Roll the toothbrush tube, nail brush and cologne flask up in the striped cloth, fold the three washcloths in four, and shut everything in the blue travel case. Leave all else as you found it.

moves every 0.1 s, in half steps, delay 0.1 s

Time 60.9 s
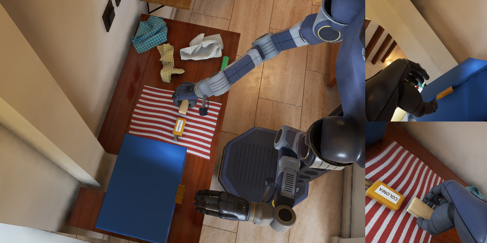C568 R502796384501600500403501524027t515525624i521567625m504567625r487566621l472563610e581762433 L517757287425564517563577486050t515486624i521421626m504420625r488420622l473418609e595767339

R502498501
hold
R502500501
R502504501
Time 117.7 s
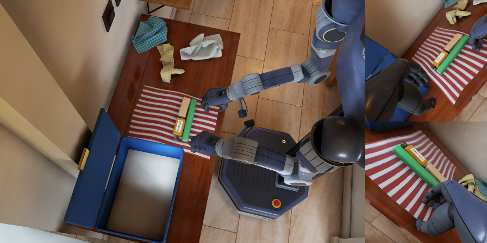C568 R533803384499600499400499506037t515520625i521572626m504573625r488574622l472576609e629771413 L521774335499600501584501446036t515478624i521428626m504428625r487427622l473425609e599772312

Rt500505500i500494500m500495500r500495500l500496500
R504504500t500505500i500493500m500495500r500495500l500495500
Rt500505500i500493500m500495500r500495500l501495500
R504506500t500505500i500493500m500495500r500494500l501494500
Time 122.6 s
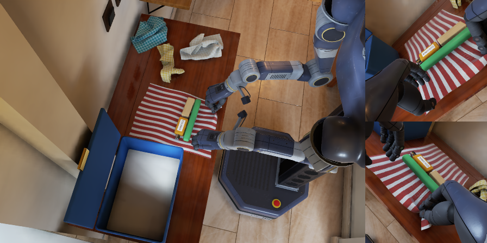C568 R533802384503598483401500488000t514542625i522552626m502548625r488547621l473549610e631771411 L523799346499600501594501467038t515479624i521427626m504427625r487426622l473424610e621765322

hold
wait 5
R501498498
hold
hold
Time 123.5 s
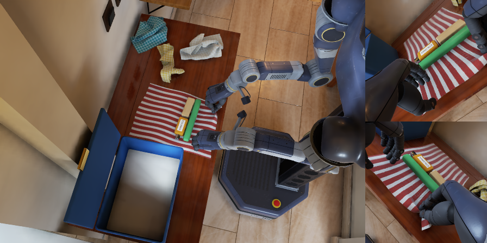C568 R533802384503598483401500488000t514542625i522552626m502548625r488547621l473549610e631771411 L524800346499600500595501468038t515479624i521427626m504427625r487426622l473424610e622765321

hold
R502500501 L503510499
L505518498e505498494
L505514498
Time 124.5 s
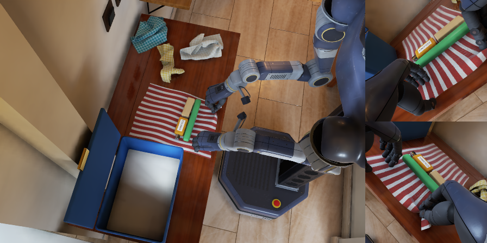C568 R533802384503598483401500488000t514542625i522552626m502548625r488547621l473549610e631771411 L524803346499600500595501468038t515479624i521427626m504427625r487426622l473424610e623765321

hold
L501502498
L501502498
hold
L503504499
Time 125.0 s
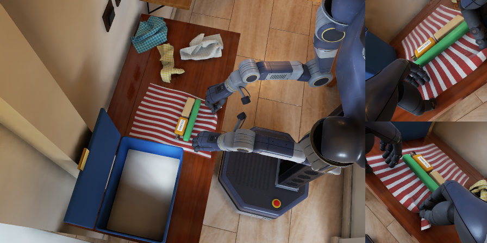C568 R533802384503598483401500488000t514542625i522552626m502548625r488547621l473549610e631771411 L524804346499600501595501468038t515479624i521427626m504427625r487426622l473424610e623765321

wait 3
Lt499501500
hold
hold
Lt500496500i500506500m500505500r500505500l500504500
hold
Li500506500m500505500r500505500l500504500
Lt500495500i500506500m500505500r500505500l500504500
Li500506500m500505500r500505500l500505500
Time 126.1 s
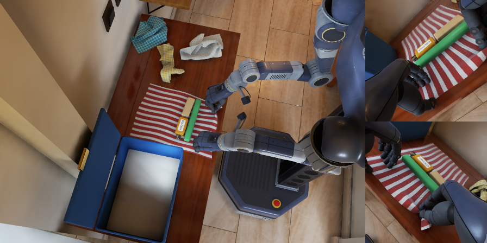C568 R533802384502598483401500488000t514542625i522552626m502548625r488547621l473549610e631771411 L524804346499600500595501468032t515478624i521432626m504431625r487431622l473428610e624765321

Lt500495500i500507500m500505500r500505500l500505500
Lt500494500i500507500m500505500r500505500l500506500
Li500507500m500505500r500505500l500506500
Lt500494500i500508499m500505500r500505500l500506500
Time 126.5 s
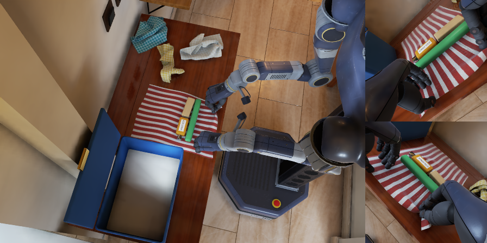C568 R533802384503598483401500488000t514542625i522552626m502548625r488547621l473549610e631771411 L524803346499600501595502468022t515475625i521438626m504438625r487437622l472434610e624765321

L503506499t500494500i500508499m500505500r500505500l500506500
Lt500494500i500508499m500505500r500505500l500506500
Lt500494500i500506500m500506500r500505500l500506500
L500504500t500493500i500506499m500506500r500505500l500506500
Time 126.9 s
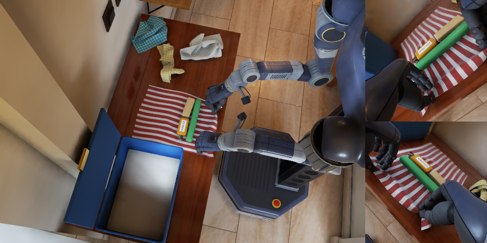C568 R533802384502598483401500488000t514542625i522552626m502548625r488547621l473549610e631771411 L524803346499600501595502468010t515470625i521446626m504444626r487443622l472442610e624765321

Lt500492499i500505498m500506499r500505500l500506500
Lt500491499i500504499m500506500r500506500l501505499
Lt500491499r500506500
Lt500492499
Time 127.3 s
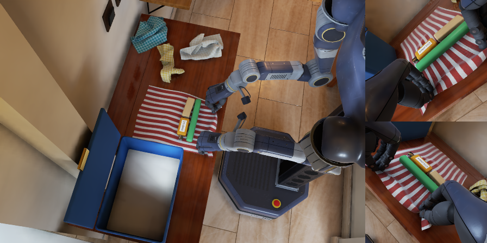C568 R533802384503598483401500488000t514542625i522552626m502548625r488547621l473549610e631771411 L524803346499600500595501468000t515465625i521453624m504451625r487449622l472449610e623765321

Lt500491499l500501500
Lt500491499m500501499
Lt500490498
Lt501489496i499504498m500503498
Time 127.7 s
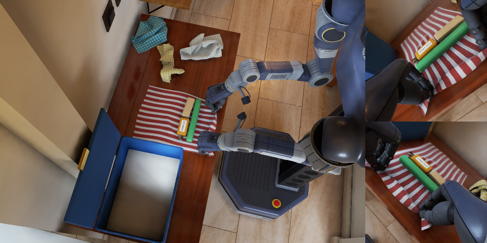C568 R533802384502598483401500488000t514542625i522552626m502548625r488547621l473549610e631771411 L524803346499600500595502468000t515462626i521452625m504452626r487453622l473451609e623765321

Lt502478491i498510496m501506497
Lt503469484i498516492m501509495
Lt504467484i498518492m501509495
Lt505469484
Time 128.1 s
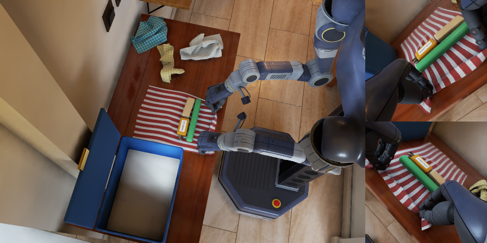C568 R533802384503598483401500488000t514542625i522552626m502548625r488547621l473549610e631771411 L524803346498600501595502467000t514457624i520450626m503453625r487454622l473451609e624765321

hold
hold
hold
L501506498
hold
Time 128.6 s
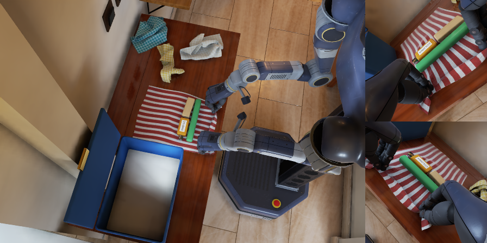C568 R533802384502598483401500488000t514542625i522552626m502548625r488547621l473549610e631771411 L524803347498600501595502467000t514455624i522451625m502453625r487454622l473451609e624765321

hold
L502506496
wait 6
R498496499 L501502498499498497500
R496490500 L501498498
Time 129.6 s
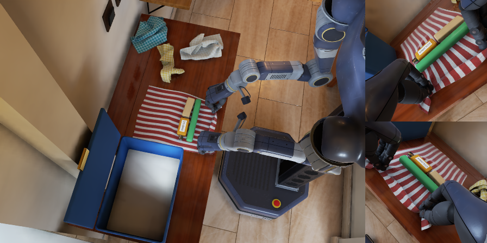C568 R533802384503598483401500488000t514542625i522552626m502548625r488547621l473549610e631771411 L524803347498600500595502468000t514455624i522451625m502453625r487454622l473451609e624765321

R496488500 L498494499499500497500
R496490500 L497490501499500497500
R494486499501500498500 L495486502500500496500i497517492
R491480500500500496500 L492480503499500493500t506476487
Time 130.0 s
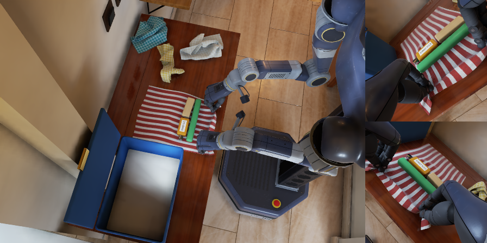C568 R532800384503599483401501488000t514542625i522552626m502548625r488547621l473549610e629771411 L523802347501600500595499468000t513451622i522452625m503455624r487454622l473451609e621766320

R490478502501498494500 L490478502499500493500
R488478503501498494500 L488480501498500495500
R483478503501498492500 L483480503497500492500
R480478504500498489500 L480478504496500489500t502506502i499498500m501495501r500496500l500496500
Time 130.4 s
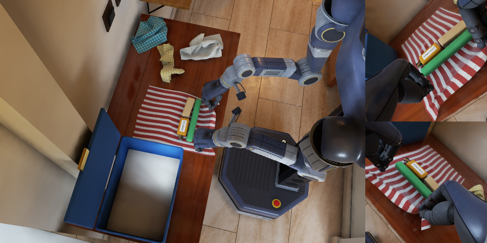C568 R529796384508598484401506487000t514542625i522552626m502548625r488547621l473549610e622773413 L521797347506600498595494468000t513451622i522452625m503455624r487454622l473451609e613769316

R479476503500498489500 L478476505496500489500
R479478503500498489500 L478478505496500489500i499499500
R476482504501498487500 L475484506497500488500t502495498i499507498m500499500
R471486506501498487500 L473488507497500488500t501498498i499506498m500499500
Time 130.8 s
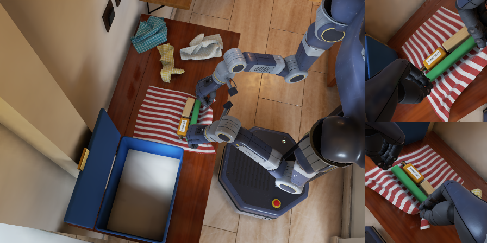C568 R524791385517597484402514485000t514542625i522552626m502548625r488547621l473549610e609773415 L516793348515599495594485469000t514452623i522447626m504453624r487450622l473448609e594773307

R469490506501498487500 L471490506497500488500t500504500i500503499m499497501
R471492506501498487500 L471492506497500488500t500505501i500501500
R473498505503498488500 L473498505497500488500t500504501m499496502
R476504504503498488500 L476504504497500488500t500502500
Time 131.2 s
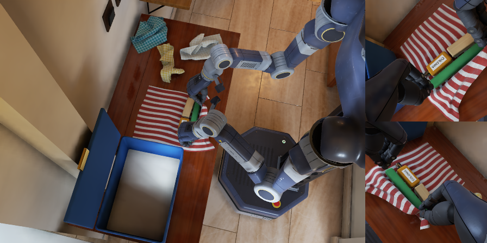C568 R517789387527595486404524484000t514542625i522552626m502548625r488547621l473549610e596770418 L509791350524597492592474469000t514453622i523449626m503453624r487450622l473447609e575770300

R479506503501498487500 L478506505497500488500i500501500
R480506504501498487500 L478506505496500489500t499503500m499496502
R480508504500498489500 L480508504496500489500
R483512503500498489500 L485512504496500489500i500501500
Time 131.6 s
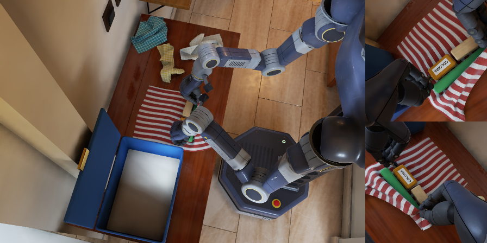C568 R512791388536592488408534483000t514542625i522552626m502549625r488547621l473549610e586767419 L504793351534594489589465470000t514453621i523448626m503453624r487450622l473447609e563767299

R488512503500498489500 L487512505496500489500
R488512503502498490500 L488512503498500490500t500502500m499498501e470484499
R490510502501498492500 L490510502499500493500
R496510500501498494500 L493510501498500495500
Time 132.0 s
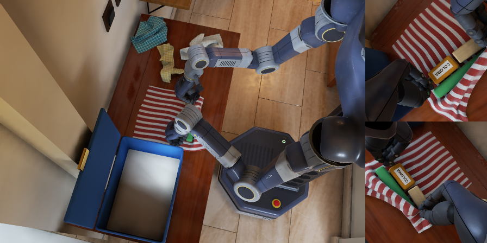C568 R509794389544589490411542482000t514542625i522552626m502549625r488547621l473549610e580764420 L501795351541590486585457471000t513455621i523449626m502449626r487450622l473447609e556763300

R497510501501500494500 L497510503498500495500
R497508503501500494500 L497508501498500495500
R497504501
Lt501499500m501501499
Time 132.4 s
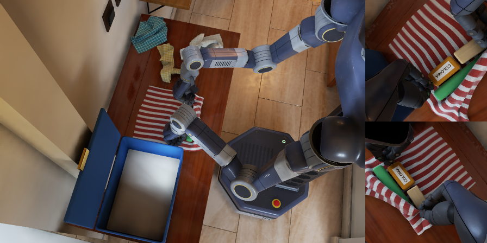C568 R508795389549587490413546481000t514542625i522552626m502549625r488547621l473549610e577763420 L500797352545588485583453472000t513456621i523450626m502449626r487450622l473447609e553762300

L502500501500500500500
hold
hold
L512484497503500508500r500499500
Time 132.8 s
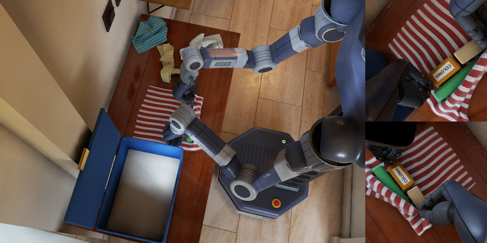C568 R508796389548587490413546481000t514542625i522552626m502549625r488547621l473549610e577762420 L500798352545588485583452472000t513456621i523450626m502449626r487450622l473447609e553762300

L526470492504500515500t501505501i501495501m500497500r500495500l499495501
L531466490505500518500t501515502i501486502m499491501r500486501l499491501
L530470492505500518500t501521502i501481502m499483501r500482501l500483500
L542482490506498520500i500483501m500489500r500488500l501487500
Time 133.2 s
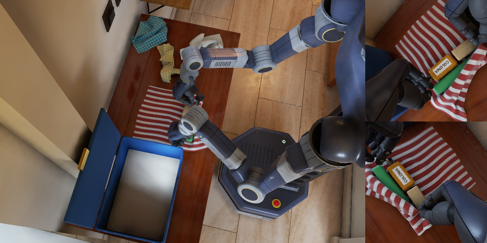C568 R508796389548587490413546481000t514542625i522552626m502549625r488547621l473549610e577762419 L504792350535593488588463470006t513464623i523444627m502443626r487441622l472441610e559765299

L555492490508496526500i499488499m500492499r500492500l501491499
R502498501 L559496492507496527500t501503500i498493499m502495499r500497499l500496500
L558494493508498526500i499498499
L555494494508498526500t501500501i499501499
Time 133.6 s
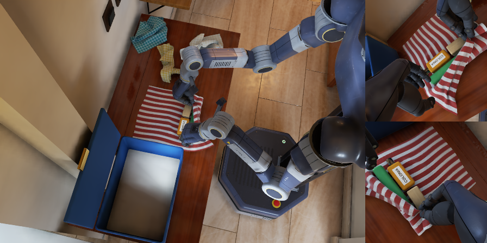C568 R508796389549587490413546481000t514542625i522552626m502549625r488547621l473549610e577762420 L515790348517598495594483471032t514477623i522428627m503432625r487430622l472429609e582772302

L553496494506496525500e660478577
L543500493505496518500t501499501i499501499e617470547
L522502495501498507500
Lt500499500m500501500
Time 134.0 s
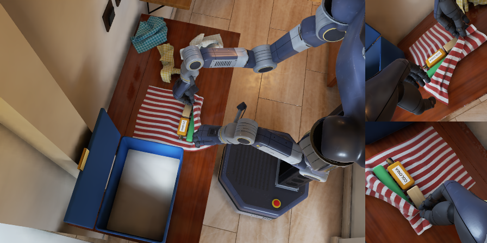C568 R508795389548587490413546481000t514542625i522552626m502549625r488547621l473549610e577762420 L524789347501600500596499473031t515477624i521430626m504430625r487430622l472428610e614769316

L501500498500500500500
hold
hold
L504500502t500501500i500498500
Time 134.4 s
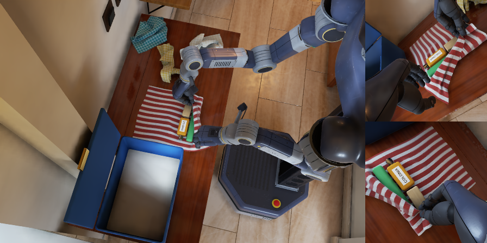C568 R508796389549587490413546481000t514542625i522552626m502549625r488547621l473549610e577762420 L524789347501600500596499473030t515476624i521430625m504431625r487430622l472428610e616768316

Lt500508502i499490502m500509494r501506498l501501499
Lt500521502i497477502m501522477r501519486l503514495
Lt500530499i495473499m502523462r502529466l506528480
Lt500527497i495475496m501514462r502522456l506530463
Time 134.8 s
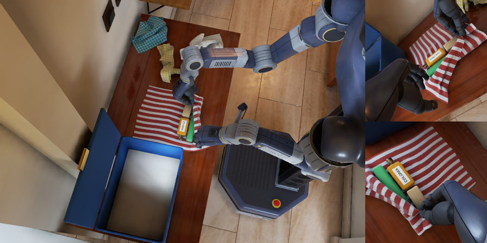C568 R508796389548587490413546481000t514542625i522552626m502549625r488547621l473549610e577762420 L524790347501600500596499473044t515489627i519414628m506448610r488444613l474437607e616768316

Lt500518497i498485496m500505475r502510464l504517459
Li498493498m501502490r501501479l501505474
Lm500501494
Li499498499m501500496r500500495
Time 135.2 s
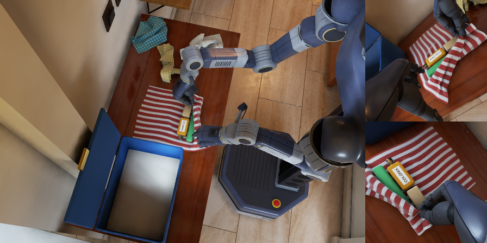C568 R508796389548587490413546481000t514542625i522552626m502549625r488547621l473549610e577762420 L524790347501600500596499473070t515512623i516396624m506457578r490460569l479462564e616768316

Lt500491501i500509501l500499496
L503504499t500483501i500512501
L504508500t500484501i500512501
L504508500t500487500i500511500
